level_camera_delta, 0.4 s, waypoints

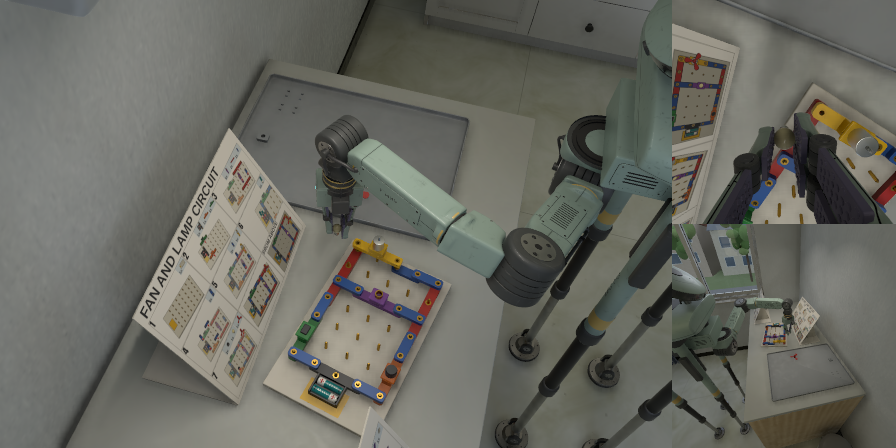R 35 1106 779, 0 100 0, 100 0 6, 17. Base. Camera 1227, 2 82 58, 100 -3 0

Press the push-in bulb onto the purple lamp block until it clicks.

R561501405500502500493 B500500500
